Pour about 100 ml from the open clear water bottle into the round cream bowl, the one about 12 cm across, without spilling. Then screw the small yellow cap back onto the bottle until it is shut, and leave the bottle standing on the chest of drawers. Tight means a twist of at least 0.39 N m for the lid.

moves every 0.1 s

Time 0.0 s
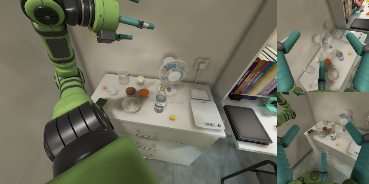C545 R576554264450507587579463548102e587610182 L501528343578529555558497419102e435574333

hold
L501504506499499498500
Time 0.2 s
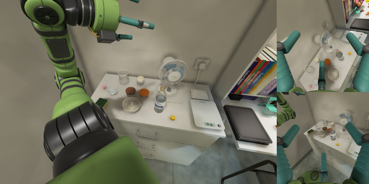C545 R576554264450507587579463548102e587610182 L501528343578529555558497419102e435574333

L503510516497499496500
L505519531494498492500
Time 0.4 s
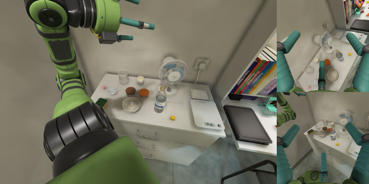C545 R576554264450507587579463548102e587610182 L501529345579528555559494419102e435576333

L508527546492496489500
L509533556490495486500
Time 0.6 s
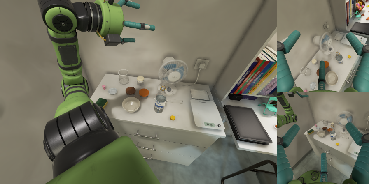C545 R576554264450507587579463548102e587610182 L503534353579526555560486421102e437583331

L510537562489494484500
L510541561488494483500
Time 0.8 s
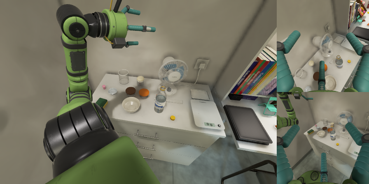C545 R576554264450507587579463548102e587610182 L504538360580524556560479423102e439592327

L511547557487494483500
L511555547487494482500
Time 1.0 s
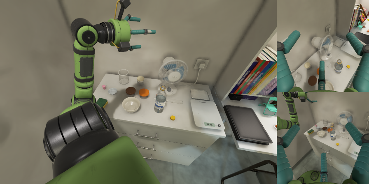C545 R576554264450507587579463548102e587610182 L506547372580519557560465428102e442600323

L512563536487494482500
L512569520488493482500
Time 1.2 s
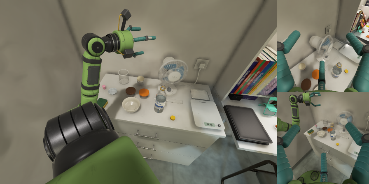C546 R576554264450507587579463548102e587610182 L508557377580515558558454432102e446608317

L511572506488494483500e530553438
L511573493489494485500e519545429
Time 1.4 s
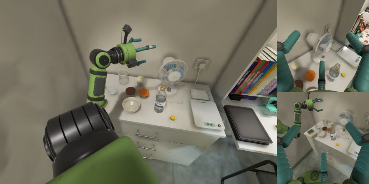C546 R576554264450507587579463548102e587610182 L510569378579511560555444438102e451617308

L510571484490495486500e501533425
L510570476491495488500e481520422
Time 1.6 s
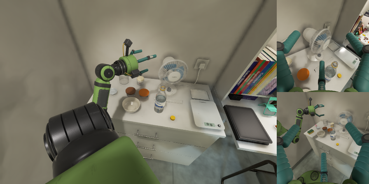C545 R576554264450507587579463548102e587610182 L512580376578509561552437442102e453623296

L508569471491496488500e470508424
L507568468492496489500e464498429
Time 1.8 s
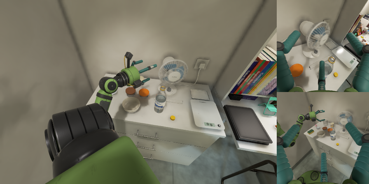C545 R576554264450507587579463548102e587610182 L513591371577507563549431447102e449626284

L506567466492497489500e461488438
L507566465492497489500e456480451
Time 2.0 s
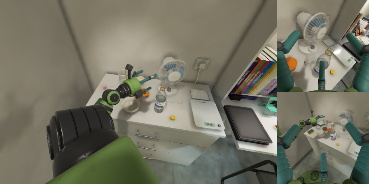C545 R576554264450507587579463548102e587610182 L514599367577505564547427450102e443625273

L507565465492497489500e449471471
L507566465492496490500e442462497
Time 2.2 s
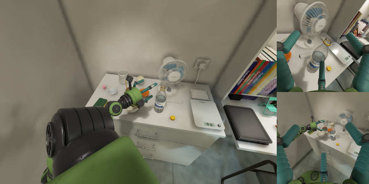C545 R576554264450507587579463548102e587610182 L516612360576503565542421455102e435621267

L506567466492496490500e448463516
L510565472493497491500e471478522
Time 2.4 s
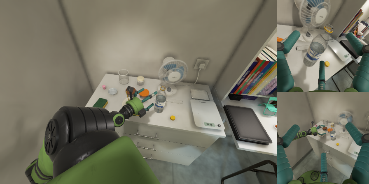C545 R576554264450507587579463548102e587610182 L517623355575501567538417459102e426615268

L515561483495498492500e499500519
L520549496496498495500e517513515
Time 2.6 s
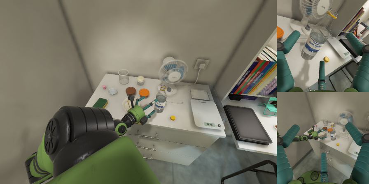C545 R576554264450507587579463548102e587610182 L519631352573501568536415462102e424613271

L521533506e521516514
L516518508499500499500e517512511
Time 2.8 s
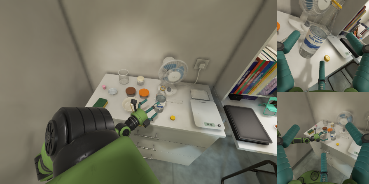C545 R576554264450507587579463548102e587610182 L523638353573500568534413463102e427616273

L509508507
hold
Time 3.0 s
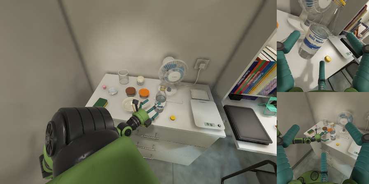C545 R576554264450507587579463548102e587610182 L524639354573500568534413463102e429617275

hold
hold
hold
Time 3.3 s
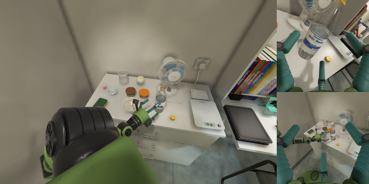C545 R576554264450507587579463548102e587610182 L524639354573500568534413463102e430617275

L505504505
L512509510
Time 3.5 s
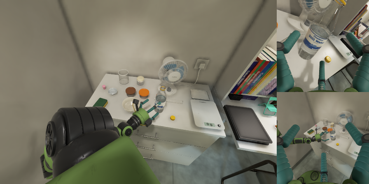C545 R576554264450507587579463548102e587610182 L525640355573500568534413463102e430617275

L521515518
L528517524
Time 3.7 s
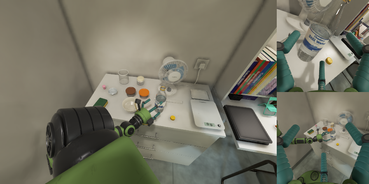C545 R576554264450507587579463548102e587610182 L528642358573500568534413463102e433619278

L529514526
L527509524
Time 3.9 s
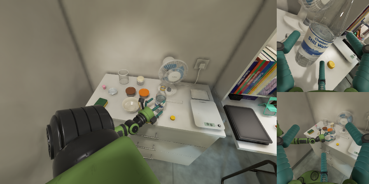C545 R576554264450507587579463548102e587610182 L532644361573500568534413463102e438621282

L521504520
L516502515
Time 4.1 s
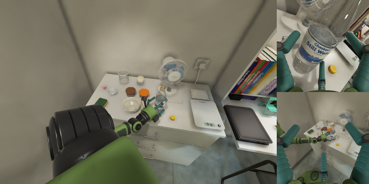C545 R576554264450507587579463548102e587610182 L537645365573500568534413463102e442623285

L510500509
hold
